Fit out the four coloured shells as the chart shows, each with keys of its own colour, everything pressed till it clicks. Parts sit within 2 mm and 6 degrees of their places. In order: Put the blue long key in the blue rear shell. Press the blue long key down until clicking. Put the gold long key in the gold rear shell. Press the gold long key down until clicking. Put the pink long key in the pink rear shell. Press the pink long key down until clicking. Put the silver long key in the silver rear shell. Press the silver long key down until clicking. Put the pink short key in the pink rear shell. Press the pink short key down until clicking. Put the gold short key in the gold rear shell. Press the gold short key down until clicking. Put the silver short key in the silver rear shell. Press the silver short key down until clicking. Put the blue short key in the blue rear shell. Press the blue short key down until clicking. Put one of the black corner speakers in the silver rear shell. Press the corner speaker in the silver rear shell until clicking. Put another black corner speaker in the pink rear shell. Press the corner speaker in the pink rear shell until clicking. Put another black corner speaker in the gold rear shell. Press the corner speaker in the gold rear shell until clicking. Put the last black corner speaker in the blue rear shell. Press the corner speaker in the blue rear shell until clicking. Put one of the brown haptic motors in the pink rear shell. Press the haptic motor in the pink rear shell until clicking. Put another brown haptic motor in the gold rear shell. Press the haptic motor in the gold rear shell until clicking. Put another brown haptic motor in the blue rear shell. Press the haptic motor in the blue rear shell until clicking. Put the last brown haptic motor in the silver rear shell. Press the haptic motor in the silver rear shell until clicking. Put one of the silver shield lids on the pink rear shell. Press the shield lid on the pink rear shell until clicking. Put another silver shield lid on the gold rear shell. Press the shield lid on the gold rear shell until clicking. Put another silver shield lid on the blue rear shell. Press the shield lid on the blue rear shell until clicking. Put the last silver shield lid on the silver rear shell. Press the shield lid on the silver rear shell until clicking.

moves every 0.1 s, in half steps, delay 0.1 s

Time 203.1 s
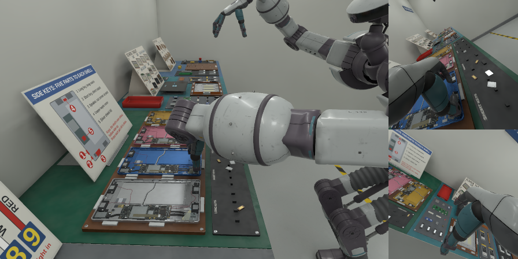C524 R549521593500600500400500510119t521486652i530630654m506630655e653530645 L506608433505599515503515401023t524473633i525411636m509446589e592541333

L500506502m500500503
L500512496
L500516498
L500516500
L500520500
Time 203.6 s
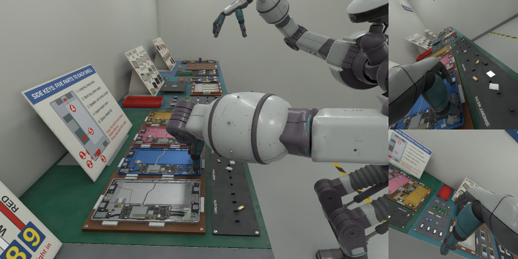C524 R549521593500600500400500510119t521486652i530630654m506630655e653530645 L506609434504599515504515401022t524471632i525411636m509446593e591541334

L500520500
L500520500t500502502
Lt500502503
hold
Lt499503504
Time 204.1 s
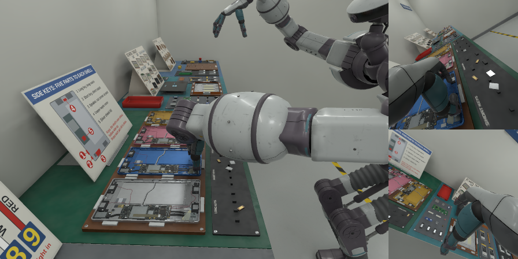C524 R549521594500600500400500510119t521486652i530630654m506630655e653530645 L506609434504599514504514401022t524471631i525411636m509446593e590541334

L500516500
L500504500t499503504
L502488500t500501502i501502499
L514478500502492500500t500496500i501506499e518482484
L528470501498484500500t500494499i501505500e531472475
L546476499492476500500i500505500
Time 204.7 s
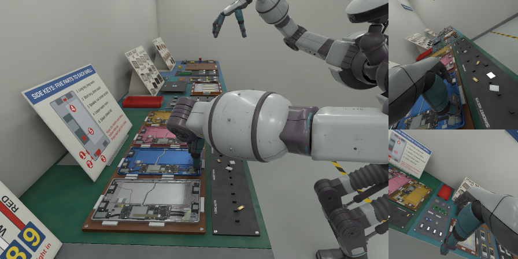C524 R549521594501600500400501510119t521486652i530630654m506630655e653530645 L507607434504599514505514401020t524471634i525414635m509446593e592540333

L556492499488470500500i500504500
L558508499486466498500
L550516499488468498500t500498500
L534524501492478498500t500497500e520482486
L520528500494488500500t500500499i500502500m500500499
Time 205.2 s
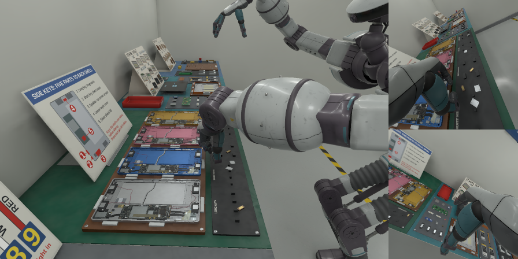C524 R549521594501600500400501510119t521486652i530630654m506630655e654530645 L520606433502600505532504405012t524465634i526420635m509446593e603533325

L508520500t500499499i500504499m500500496
Lt500499500i500500501m499500500
Lt500499500i500501500m500500501
Li500498500m500500502
L500500502i500499500
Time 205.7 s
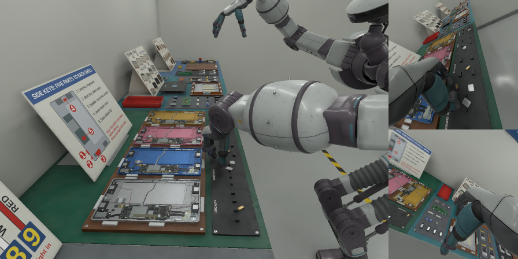C524 R549521594501600500400501510119t521486652i530630654m506630655e653530645 L523610433502600502537501407009t524463633i526422635m508446592e604532325

L508502510
L514504516
L512508512
L506510506
L502510502
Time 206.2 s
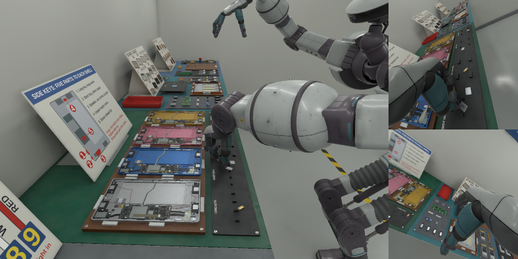C524 R549521594501600500400501510119t521486652i530630654m506630655e653530645 L525611435502600502537501407009t524463633i526421635m509446592e603532325

L500508500
hold
hold
Lt500499500i500502500
Lt500495500i501505500
hold
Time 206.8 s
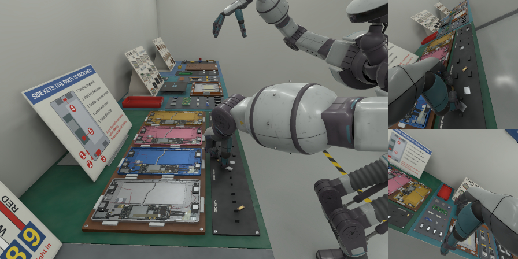C524 R549521594501600500400501510119t521486652i530630654m506630655e653530645 L525612435502600502536501407008t524463633i526422635m509446592e603533325

Li501505500
Lt500502500i500501500
Lt500500499i500502498m500500499
Lt500498499i500503498m500501496
Lt500496499i500504499
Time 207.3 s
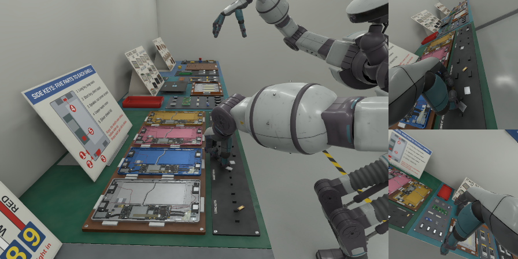C524 R549521594501600500400501510119t521486652i530630654m506630655e653530645 L525612435502600502536501407004t524461633i527426635m509446592e603533325

Lm500500496
Lm500500496
Lm500500496
L500498500m500500496
L500490500
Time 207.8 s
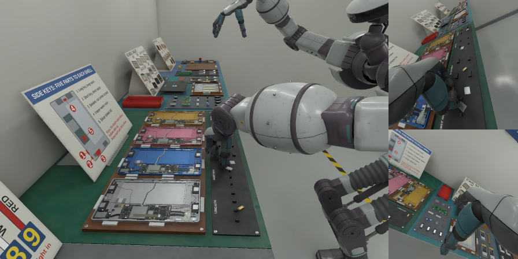C524 R549521594501600500400501510119t521486652i530630654m506630655e653530645 L525612435502600502536501407004t524460633i527426636m509446585e603533325

L498480502m500499497
L486466510500502500500
L467458523500504500500
L439464541500508500500e443480545
L419478556500512498500e420482568
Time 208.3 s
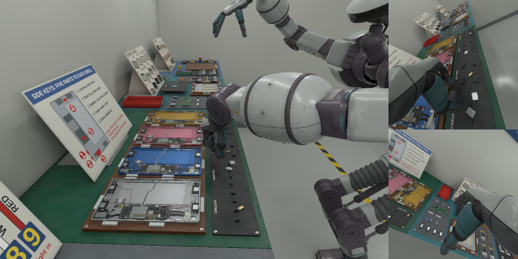C524 R549521593500600500400500510119t521486652i530630654m506630655e653530645 L520604438502600503535502406004t524461633i527426636m509445581e601531327

L406488564500512500500e412492580
L404494566500512500500e414506584
L404494566500510502500e420510586
L404498564500510502500e424508592
L402496564500508502500
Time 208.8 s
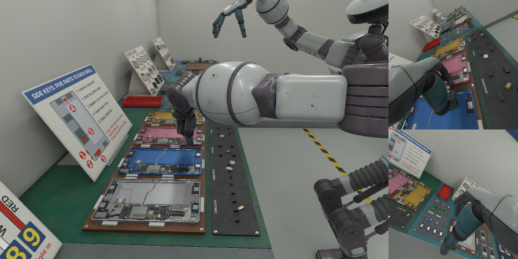C524 R549521594501600500400501510119t521486652i530630654m506630655e653531645 L496602455504600502524501403004t524461633i527426636m509445581e579530347

L404500566500508502500
L404504566500510502500e437520609
L402502564498510504500
L402502564498510504500
L406506564498510502500
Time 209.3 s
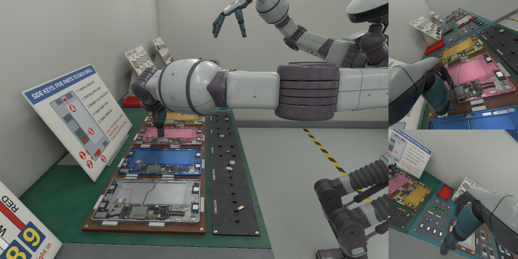C524 R549521594501600500400501510119t521486652i530630654m506630655e653530645 L471602472504600502515502401004t524461633i527426636m509445581e561535375

L419512556500510502500e459530643
L431514546498510504500e471524639
L449518531498508504500e481524620
L467526521498506502500e494526594
L482524510
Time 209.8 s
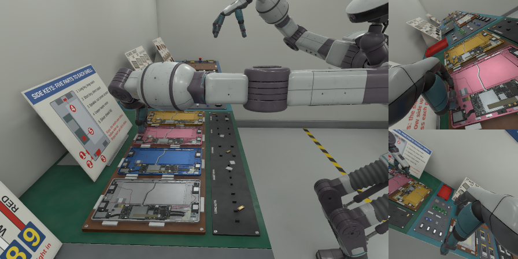C524 R549521594501600500400501510119t521486652i530630654m506630655e653530645 L453605485504600503506502400004t524460633i527426636m509445581e551543412

hold
L496502498
hold
hold
L498506502500502502500
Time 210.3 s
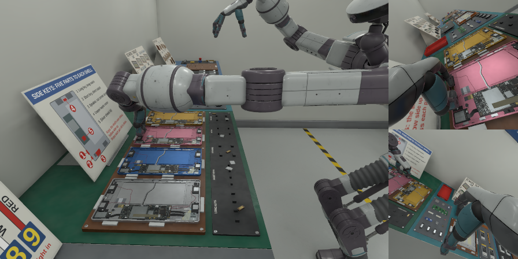C524 R549521594500600500400501510119t521486652i530630654m506630655e653530645 L451608486503600502505502400004t524460633i527426636m509445581e551546420

L498510502
L498510502498502500500
L500506502t501497499i501503499
L500502502t500499500i500501500
L500500498500500500500t500501500i500499500
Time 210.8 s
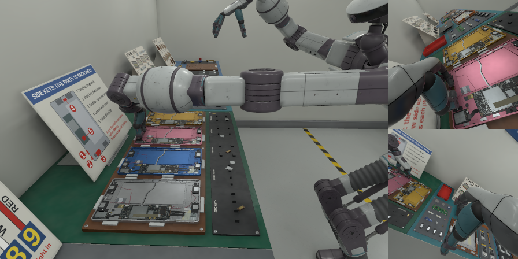C524 R549521594501600500400501510119t521486652i530630654m506630655e653530645 L451610486503600501504501400004t524461633i527426636m509445581e551547422

hold
Lt500502500i500498500
Lt500504500i499495500m500500505
Lt500502500m500500508
Lm500500508
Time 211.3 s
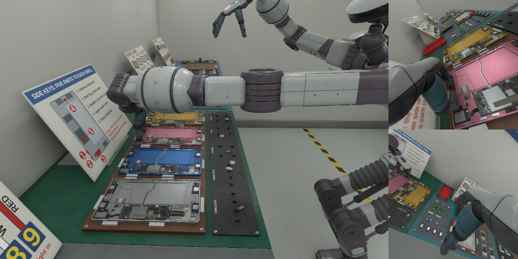C524 R549521594501600500400501510119t521486652i530630654m506630655e653530645 L451609486503600501504501400009t524463633i526422636m509446584e551547422

L500500500502498500500m500500506
L496496498508488498500
L494492496516478498500i500500499m500500502
L494492500520472500500
L496494508520474502500m500500501
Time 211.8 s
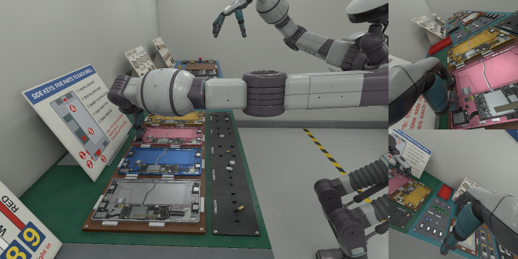C524 R549521594501600500400501510119t521486652i530630654m506630655e653530645 L450608486503600508514508401010t524464633i526421635m509446592e551547415

L501498522514484502500
L503500532e502498492
L503502526504498500500
L500502510
L498506498
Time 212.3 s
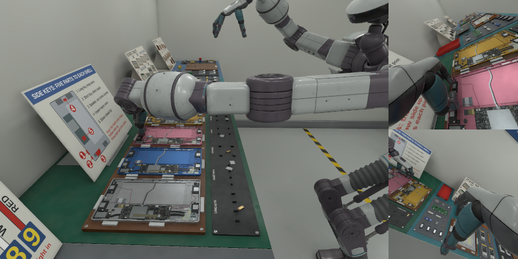C524 R549521594501600500400501510119t521486652i530630654m506630655e653530645 L451608492501599516524516404010t524464633i526421635m509446593e552548406

L500510498500500500500
L500514500
L500516502
L500518502
L500520502
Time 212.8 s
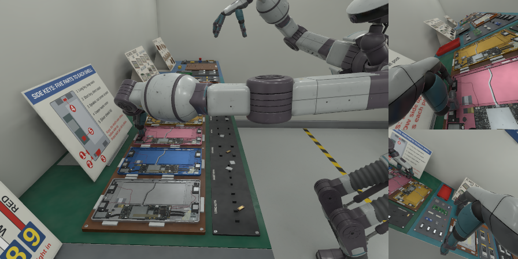C524 R549521594500600500400500510119t521486652i530630654m506630655e653530645 L450609491501599516525516404008t524462632i526421635m509446593e552549406

hold
Lt501502503
hold
hold
L500502502t501503503
L502488504t500501502i500501500
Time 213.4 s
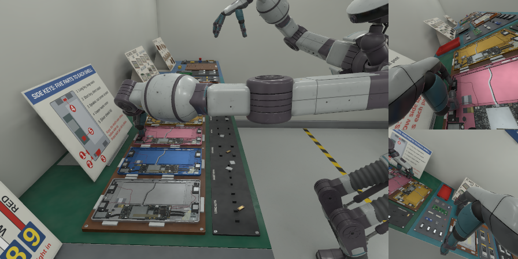C524 R549521594500600500400500510119t521486652i530630654m506630655e653530645 L450609491501599516525515404008t524462632i526421635m509446593e552549407

L516474514500502500500t500497501i500505500
L533464525t500498499i500501500
L557468541498506498500t500496498i500503499m500500497e505464472
L573480554496508496500t500498500i500502500m500499500e507466474
L582490566496508496500t500501500i500501500m500500501e504470480
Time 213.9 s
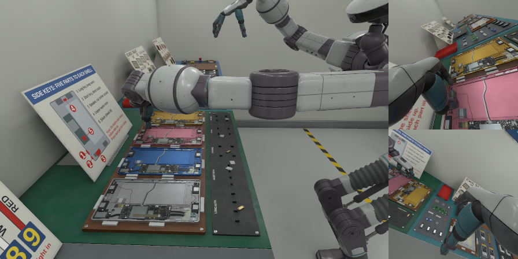C524 R549521593500600500400500510119t521486652i530630654m506630655e653530645 L459603498502599515522514403004t524460632i526424635m509446591e553544402

L584496568496506496500t500499499i500502499m500500499e504476482
L584494566498506496500t500499500i500501500m500500501e504472488
L586496566498508498500t500499500i500501500m499500500e502474496
L586498566498508498500t500500501i500500501m500500501e502474502
L584500566496506496500t500499501m500500501e500474512
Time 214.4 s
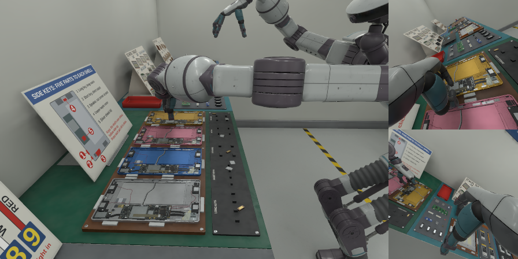C524 R549521594501600500400501510119t521486652i530630654m506630655e653530645 L482602514505599511516510402003t524459633i527426635m508446592e554536398

L584500566496506496500e500474516
L584500568496506498500e497474524
L584502566498506498500e497476526
L586502566498508496500e497476532
L584504566496508496500
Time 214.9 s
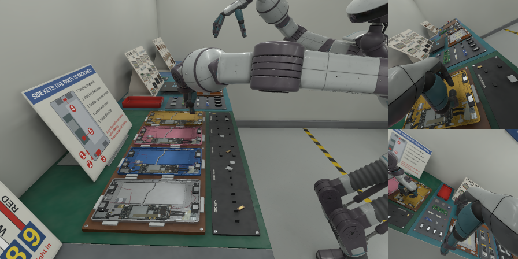C524 R549521594501600500400501510119t521486652i530630654m506630655e653530645 L504602531507599507511506401002t524458634i527425635m508446593e553529403

L582510566494508498500
L575516560494508498500e497486546
L563522547496508498500e497492542
L541528531498506498500e497504528
L520530516e498510516
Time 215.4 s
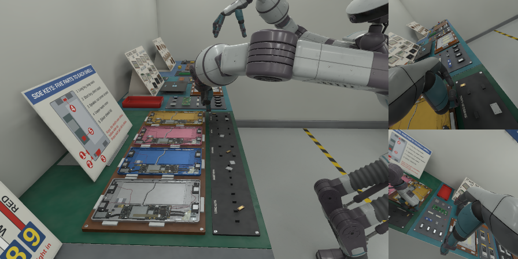C524 R549521594501600500400501510119t521486652i530630654m506630655e653530645 L524606546509600501504501400002t524458634i527425635m508446593e553524414

L506522504e498510506
Le498508502
hold
hold
L508502504498500492500
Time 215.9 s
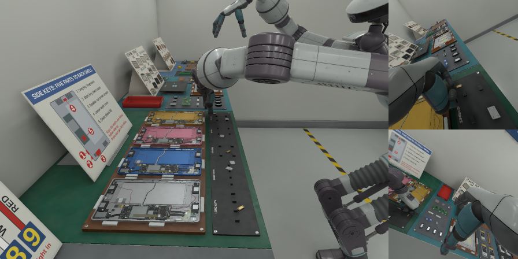C524 R549521594501600500400501510119t521486652i530630654m506630655e653530645 L525610547510599501504501400002t524458634i527425635m508446593e552526416

L514504506498500486500
L514506508500498488500
L512506504
L508506502
L504508500
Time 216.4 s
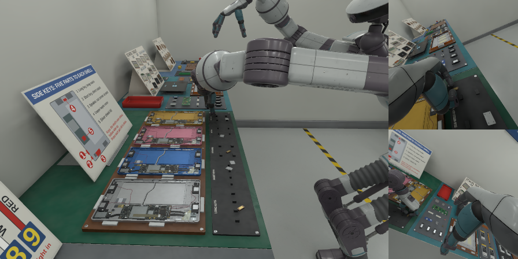C524 R549521594501600500400501510119t521486652i530630654m506630655e653530645 L529611548517599501504500400002t524458634i527425635m508446593e552528417

hold
L500506500
Lt500498500i500502500
Lt500495500i501505500
hold
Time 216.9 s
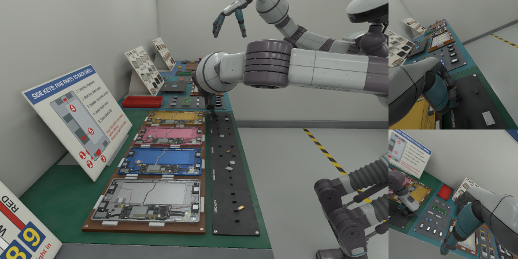C524 R549521594501600500400501510119t521486652i530630654m506630655e653530645 L529612548517599501505500400000t524457634i527427635m508446593e552529417

Lt500496500i501505500
Lt500496500i500505500
Lt500499499i500502499m500500499
Lt500497497i500503497m500500496
Lt501497497
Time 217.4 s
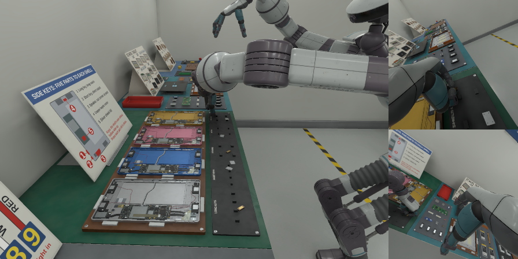C524 R549521594501600500400501510119t521486652i530630654m506630655e653530645 L529612548517599501505500400000t524454634i527431636m508446592e552529417

Lt501495498i501505498m500500496
Lm500500496
hold
Lm500500496
hold
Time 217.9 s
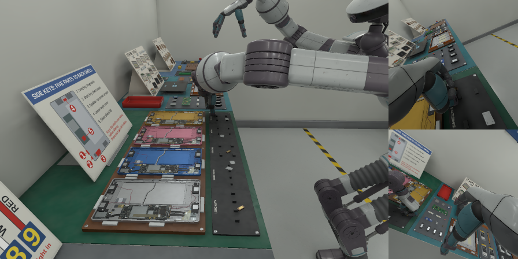C524 R549521594501600500400501510119t521486652i530630654m506630655e653530645 L529612548517599501505500400000t524454634i527431636m509446586e552529417

Lm500500496
L500492500
L498480500e502482502
L488468498500496500500
L476464495500490500500
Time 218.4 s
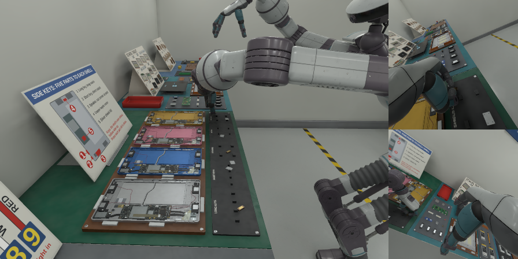C524 R549521594501600500400501510119t521486652i530630654m506630655e653530645 L528609548517599501505500400000t524454634i527431636m509446581e552528417

L462470489500480500500
L454480487500470500500
Re500500500 L448488487500464500500e510454496
L446490487500462500500e510450504
L440494485500462502500e510452508
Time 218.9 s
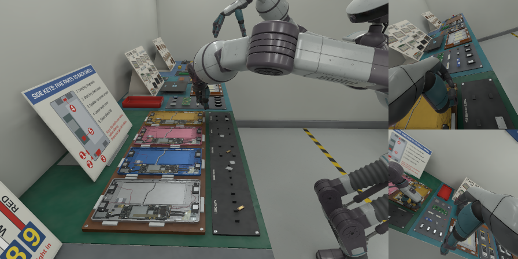C524 R549521594501600500400501510119t521486652i530630654m506630655e653530645 L517603545517598505528500404000t524454634i527431636m509446581e553519415

L436498485500462502500e508468504
L432496484500464502500e504484504
L432502482500464500500e500502500
L428498482500462502500e498508498
L426498482500462502500e496514502
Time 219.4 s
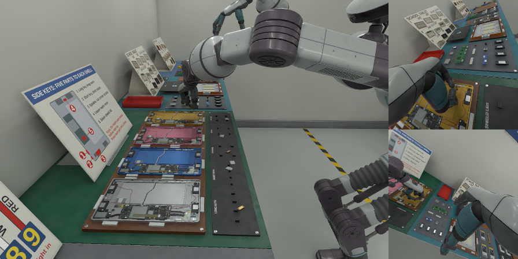C524 R549521594501600500400501510119t521486652i530630654m506630655e653530645 L500603542515598510558500419000t524454634i527431636m509446581e555514416

L426500482500462502500e498508508
L428502484500462502500e498510510
L430502484500462502500e496512516
L430502482500462502500
Re498502500 L430502484500462502500e497510522
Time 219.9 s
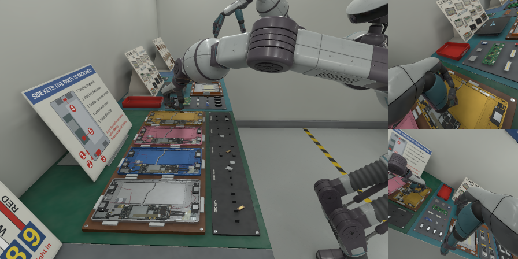C524 R549521594501600500400501510119t521486652i530630654m506630655e653530645 L481602538510598515582500443000t524454634i527431636m509446581e554518418

L434502484500462502500e497512526
L438506487500462502500
L442504487498462502500
Re500500500 L448506489498462502500e499510536
L452506491500462502500e497522530
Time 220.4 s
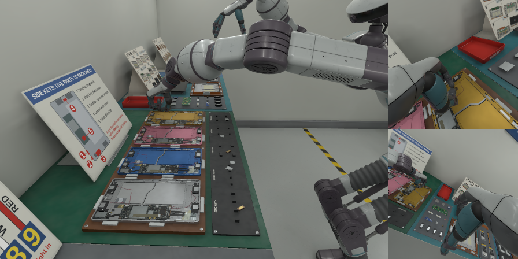C524 R549521594501600500400501510119t521486652i530630654m506630655e653530645 L465603534505598517597500474000t524454634i527431636m509446581e553520425

L458512491500462502500
L464516493498464502500
L472518495498474502500
L482522498498484502500
L490516498498492502500
